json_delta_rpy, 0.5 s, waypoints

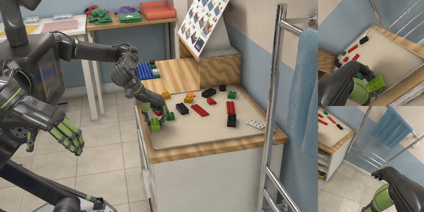R 241 -441 242, 0 0 -100, 100 0 0, 96, tips 15 -12 123, 21 106 124, 4 106 125, -13 107 122, -28 104 102. L 451 15 28, -1 1 -100, -99 -13 1, 29, tips 15 -23 125, 24 -66 126, 6 -67 125, -10 -40 66, -22 -39 60. Base. Camera 521 -1093 679, -4 88 -47, 100 1 -6

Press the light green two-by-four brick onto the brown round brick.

{"right": {"position": {"x": -0.2, "y": 0.0, "z": 0.0}}, "left": {"position": {"x": -0.1, "y": 16.9, "z": 51.2}, "rotation": {"roll": 0.0, "pitch": 0.0, "yaw": -0.5}, "grip": 0.11, "thumb": {"thumb_x": 5.1, "thumb_y": -43.6, "thumb_z": -18.7}, "index": {"index_x": -3.8, "index_y": 23.8, "index_z": -8.5}, "middle": {"middle_x": -0.5, "middle_y": 21.1, "middle_z": -9.7}, "ring": {"ring_x": 0.0, "ring_y": 0.0, "ring_z": -5.1}, "little": {"little_x": 1.6, "little_y": 0.0, "little_z": -4.3}}, "base": {"forward": 0.0, "left": 0.1, "turn_left": 0.0}}
